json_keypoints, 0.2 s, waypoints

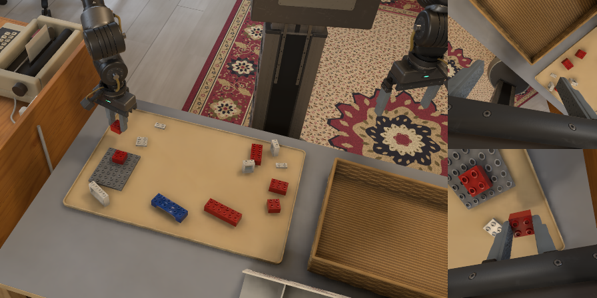R 387 -533 66, 0 0 -100, -47 -88 0, 30. L 527 161 333, 0 0 -100, 31 -95 0, 110. Camera 1373 -275 1087, -67 3 -74, -3 100 7
{"right": {"points": [387.7, -533.6, 185.9, 398.9, -511.0, 65.9, 375.4, -555.5, 65.9]}, "left": {"points": [527.4, 161.2, 453.1, 547.4, 99.1, 333.2, 507.6, 222.9, 333.0]}}

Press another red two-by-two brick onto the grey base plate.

{"right": {"points": [447.2, -533.1, 193.8, 454.7, -516.0, 73.7, 439.7, -551.3, 73.9]}, "left": {"points": [527.2, 161.1, 452.9, 547.1, 99.0, 333.0, 507.4, 222.8, 332.8]}}
